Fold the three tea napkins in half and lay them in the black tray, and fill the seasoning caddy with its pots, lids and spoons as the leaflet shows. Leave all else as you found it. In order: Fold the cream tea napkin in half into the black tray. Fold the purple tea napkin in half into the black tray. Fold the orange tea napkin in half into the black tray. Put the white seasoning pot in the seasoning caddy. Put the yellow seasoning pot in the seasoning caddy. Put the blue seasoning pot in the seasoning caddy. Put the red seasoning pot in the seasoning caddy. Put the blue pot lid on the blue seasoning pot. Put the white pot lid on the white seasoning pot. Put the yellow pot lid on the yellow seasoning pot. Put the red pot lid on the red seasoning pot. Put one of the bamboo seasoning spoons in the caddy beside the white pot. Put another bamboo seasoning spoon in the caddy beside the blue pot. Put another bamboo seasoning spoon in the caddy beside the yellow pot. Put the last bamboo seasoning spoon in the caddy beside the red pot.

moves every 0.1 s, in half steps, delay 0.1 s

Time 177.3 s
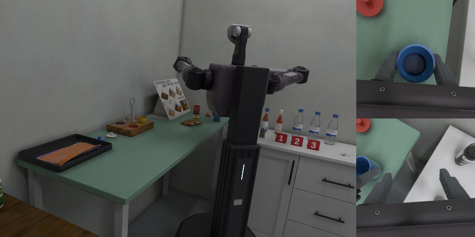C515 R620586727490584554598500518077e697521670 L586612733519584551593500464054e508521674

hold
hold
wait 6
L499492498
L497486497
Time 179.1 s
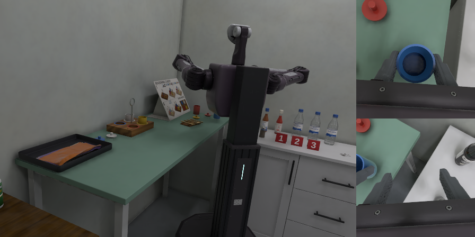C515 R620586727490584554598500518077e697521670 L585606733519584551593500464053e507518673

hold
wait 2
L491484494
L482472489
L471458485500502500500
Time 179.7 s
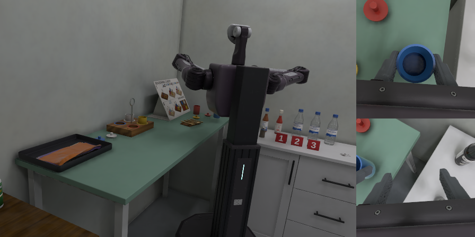C515 R621586727490584554598500518077e697521670 L584604732519584551593500464054e506517673

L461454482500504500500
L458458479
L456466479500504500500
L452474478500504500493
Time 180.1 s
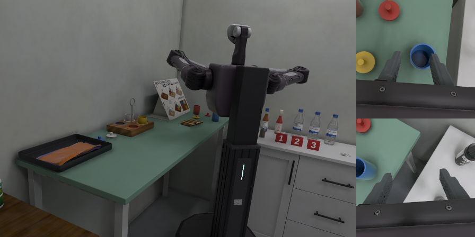C515 R620586727490584554598500518077e697521670 L576595729521584551593500462047e497512668

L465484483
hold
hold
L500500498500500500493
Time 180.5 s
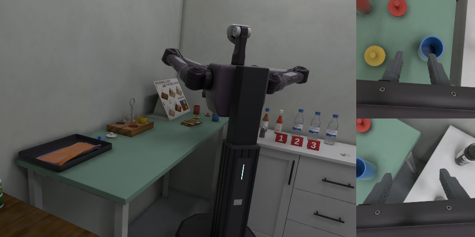C515 R620586727490584554598500518077e697521670 L570592726521584550592500461040e490510664

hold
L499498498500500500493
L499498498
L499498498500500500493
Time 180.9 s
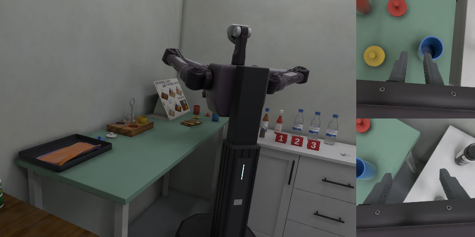C515 R620586727490584554598500518077e697521670 L571592726521584550592500461026e490510664

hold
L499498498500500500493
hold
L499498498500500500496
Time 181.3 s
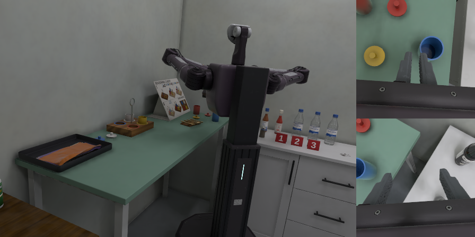C515 R620586727490584554598500518077e697521670 L570592726521584550592500461012e490510664

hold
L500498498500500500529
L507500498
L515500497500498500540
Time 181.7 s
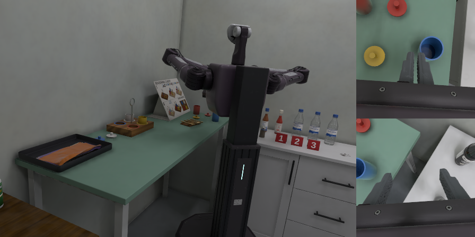C515 R620586727490584554598500518077e697521670 L571592727521584550592500461005e491510664

L523504497500498500540
L532506497502498499540
L531510499502496499540
L529514501500496500540
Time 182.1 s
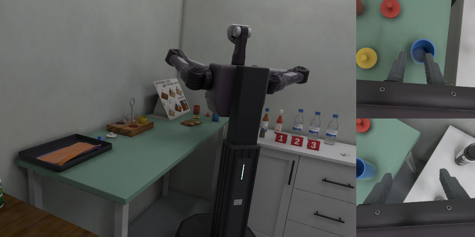C515 R621586727490584554598500518077e697521670 L577593727521584551593500462037e495511667

L520516503500498500535
L511516505500498500500
L504520507
L502526507
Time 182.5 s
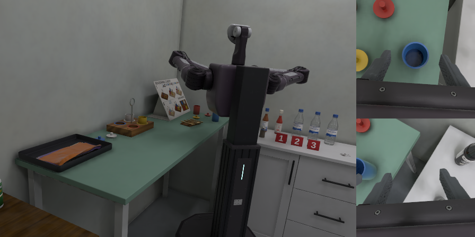C515 R621586727490584554598500518077e697521670 L581597728519584551593500464079e501513670

L501530504
L501532504
L501532506
L502530507
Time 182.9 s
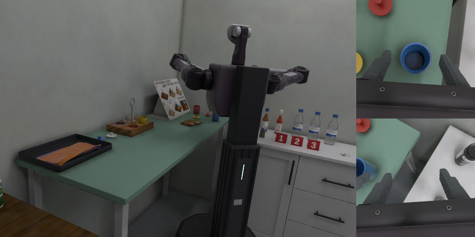C515 R620586727490584554598500518077e697521670 L581604730519584551593500464079e502517671

L503528505
L501524504
L500518502
L500512500
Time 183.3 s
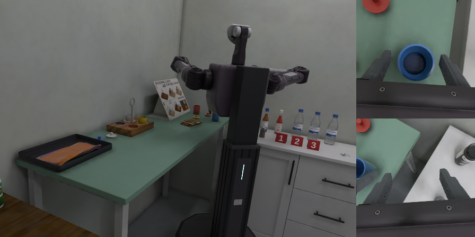C515 R620586727490584554598500518077e697521670 L582611732519584551593500464079e504521673

hold
L499500498
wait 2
L499498498500500500460
L499498498500500500460
L500498498500500500460
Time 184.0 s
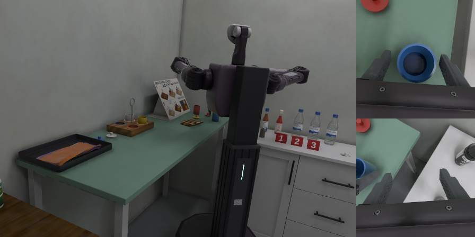C515 R620586727490584554598500518077e697521670 L582612732519584551593500464079e504522673

hold
L499498498500500500460
L497500497500500500490
L497500497500500498490
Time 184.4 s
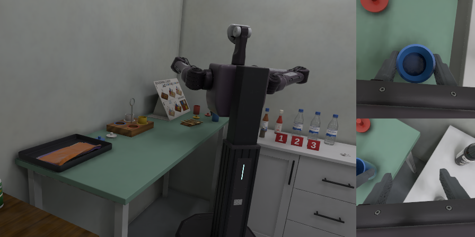C515 R620586727490584554598500518077e697521670 L582612732519584551593500464053e505522673

L499500498500500500490
L499500498
hold
hold
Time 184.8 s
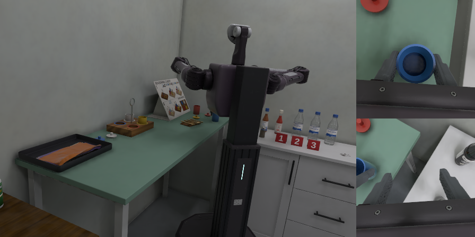C515 R620586727490584554598500518077e697521670 L582612732519584551593500464053e505522673

hold
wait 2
L497496495
L497492495e502490499
L499488496
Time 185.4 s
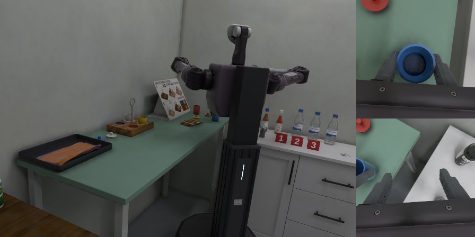C515 R620586727490584554598500518077e697521670 L582612731519584550593500464053e504522673

L499486496
L499486496
L497488495
hold
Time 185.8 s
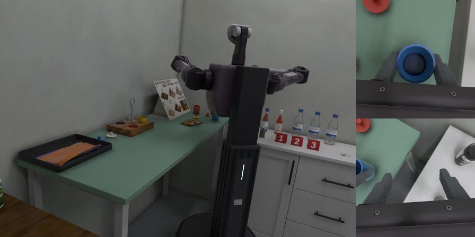C515 R620586727490584554598500518077e697521670 L582609731519584551593500464053e504520673

L499496498
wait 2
L498498493
L495498488
L493498486
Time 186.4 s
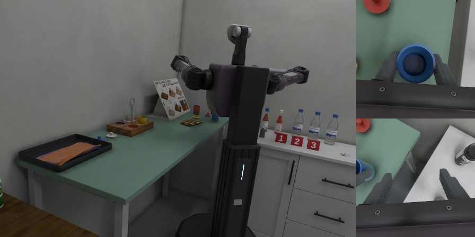C515 R620586727490584554598500518077e697521670 L582609731519584550593500464053e504519673

L492498482
L491498477
L490498473
L490498467
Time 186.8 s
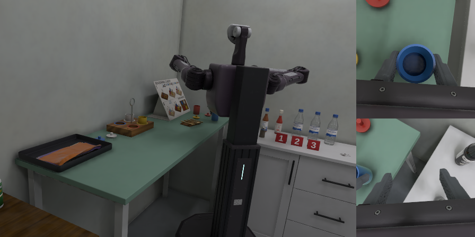C515 R620586727490584554598500518077e697521670 L580609727519584551593500464053e502519672

L488498464
L487498460
L484498457
L482498455
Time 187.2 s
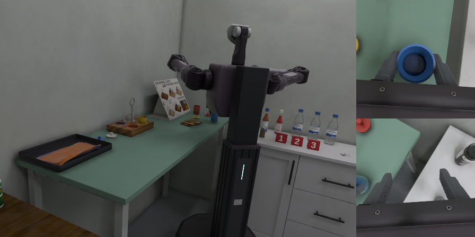C515 R620586727490584554598500518077e697521670 L578609720519584551593500464053e498518670

L484498455
L486500457
L489500462
L489498469
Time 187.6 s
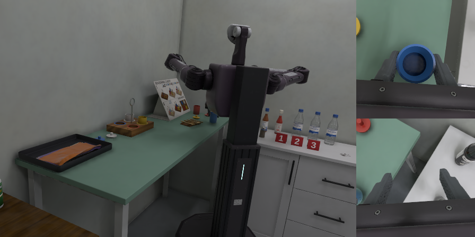C515 R620586727490584554598500518077e697521670 L575609711519584551593500464053e494518668

L492498475
L494498482
L495500488
L496498493
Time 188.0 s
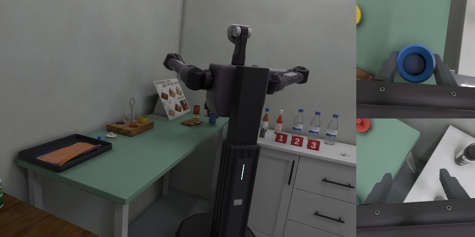C515 R620586727490584554598500518077e697521670 L573609706519584551593500464053e493518667

hold
hold
hold
L499496498
L499490496e500490498
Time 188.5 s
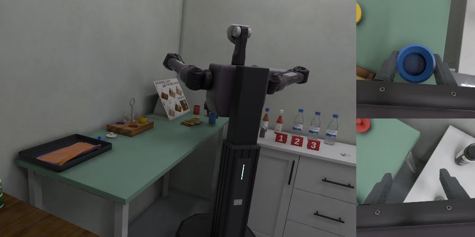C515 R620586727490584554598500518077e697521670 L573609705519584551593500464053e492517667

L497486495
L495482495
L495476495
L495474495
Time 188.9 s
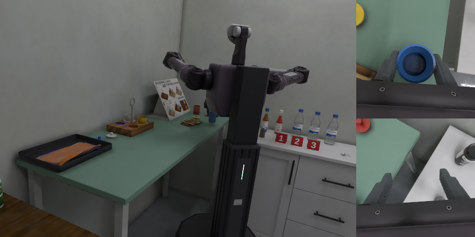C515 R620586727490584554598500518077e697521670 L572607705519584551593500464053e492515666

L495474495
L495474495
L495478495
L495480495
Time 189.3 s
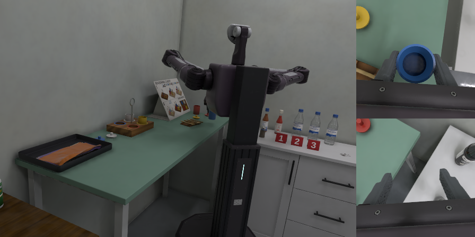C515 R620586727490584554598500518077e697521670 L572601704519584550593500464053e490512664

L497484495
L497488495
hold
L499496498
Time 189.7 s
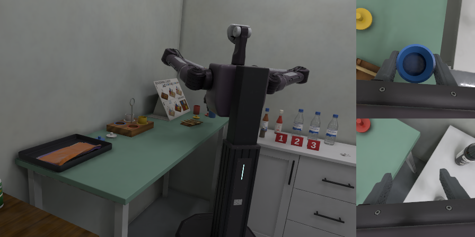C515 R620586727490584554598500518077e697521670 L571598703519584551593500464053e489511663

hold
hold
L495496497
L488494497
L483494496502502499500
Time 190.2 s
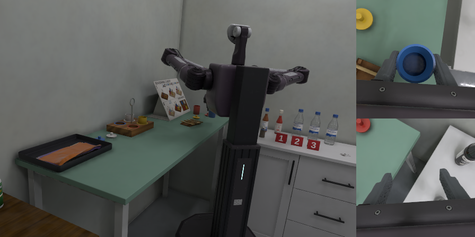C515 R621586727490584554598500518077e697521670 L570598703519584551593500464053e489510663

L479492495
L472490495500502500500
L466490494
L462490495500504500500e461498466
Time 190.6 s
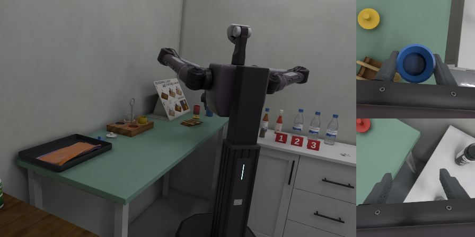C515 R620586727490584554598500518077e697521670 L565596703520584551593500463053e484510659

L458488494500506500500e456498459
L456488494e453504458
L454490495500504500500e455508456
L454492495500504500500e457510455
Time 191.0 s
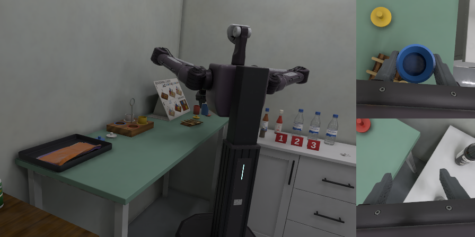C515 R620586727490584554598500518077e697521670 L556594702522584550592500460053e474510651

L456492496500504500500e460512453
L456492496500504500500e462512452
L456494496502504500500e464516452
L456496496500504500500e468514453
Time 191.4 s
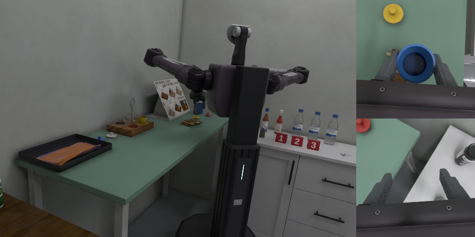C515 R620586727490584554598500518077e697521670 L546592702524584549590500457053e465513640

L456498496500504500500e470514452
L455496497500504500500e472516452
L455496497500504500500e476516453
L455496497500504500500e478516454
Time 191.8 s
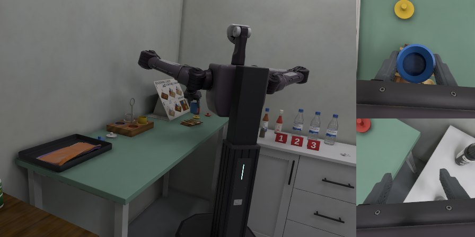C515 R620586727490584554598500518077e697521670 L537592701525584549589500454053e459516629

L455496497500504500500e480516454
L458496496500504500500
L462498497500504500500
L466498498500504500500
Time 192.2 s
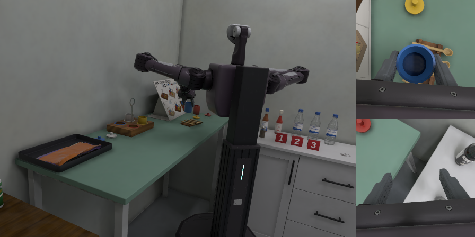C515 R620586727490584554598500518077e697521670 L527592701527584548587500451053e455520619

L470498497
L474498498502502500500
L478498499
L482498498500502500500
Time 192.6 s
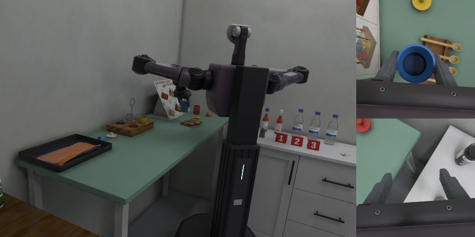C515 R620586727490584554598500518077e697521670 L521592701528583548586500449053e453523613

L486498497
hold
hold
hold
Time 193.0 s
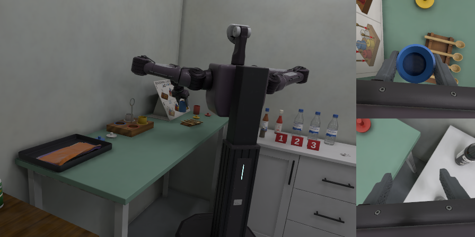C515 R620586727490584554598500518077e697521670 L518592701529583547586500448053e452524610

hold
hold
L502498499
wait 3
R485498504
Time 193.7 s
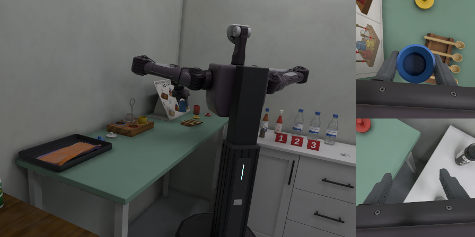C515 R620586727490584554598500518077e697521670 L518592701529583547586500449053e452524610

R466498514500498500500
R447500524
R434498534500496500500
R428498536
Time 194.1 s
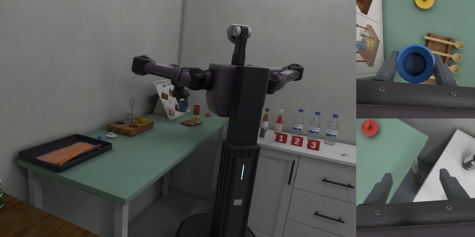C515 R612587731490584553598500519077e691518677 L519592701528583547586500449053e452524611

R429498536502496500500
R432498535502496500500e434482544
R431496537500496502503e433484539
R433496539500496502500e434490535
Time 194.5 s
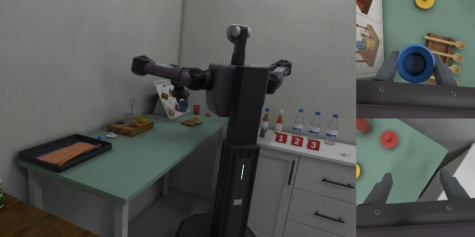C515 R596586740488584553598500522077e677513688 L518592701529583547586500449053e452524610

R433498539502496500500
R435500540502496500500
R435500540500496500500
R437502540500496500500
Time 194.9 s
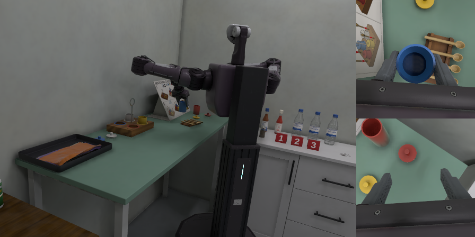C515 R583587748487584553597500525080e662512695 L518592701529583547586500449053e452524610

R436504542502496500500
R438510545501496502500
R440512545500496502500
R442514546500496500500
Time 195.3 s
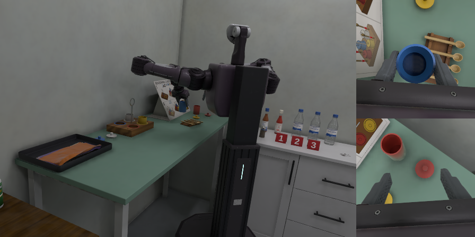C515 R566589759485584552596500528080e647513700 L518592701529583547586500449053e452524610

R444516546502496500500
R449516541502496500500
R459514535
R469508527502498500500
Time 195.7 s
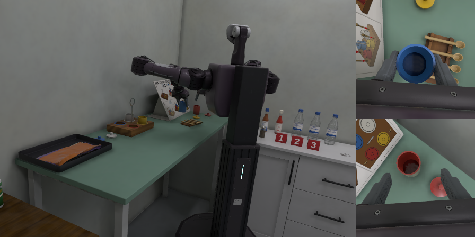C515 R554592769484584552595500530080e632517702 L518592701529583547586500449053e452524610

R479506518
R492502508500498502500
hold
R504498499
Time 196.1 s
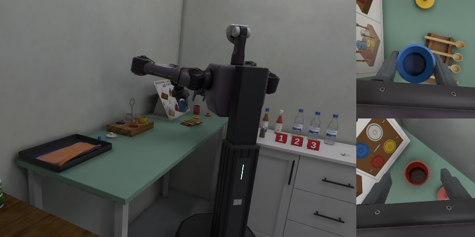C515 R549594773483584551595500531080e625520701 L518592701529583547586500449053e452524610

hold
R502500499
R502508500
R501518502
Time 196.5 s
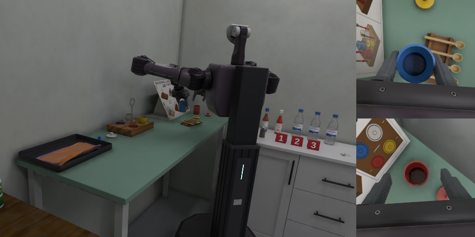C515 R549594773483584551595500532080e625520702 L518592701529583547586500448053e452524610

R501532506502500500500e484514500
R498540508e479522501
R498542510e477528501
R498542510
